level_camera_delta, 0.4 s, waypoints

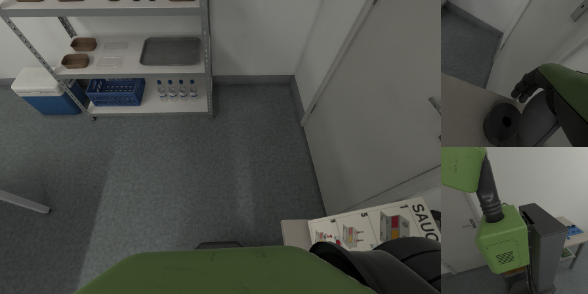R 649 711 96, -1 100 -1, 22 1 98, 72, tips 15 3 124, 24 91 126, 7 91 125, -10 40 66. Base. Camera 757, 0 87 50, 100 0 0

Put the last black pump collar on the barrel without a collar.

R500520499501522498499t500500500i500500500m500500500r500500500 B500500500
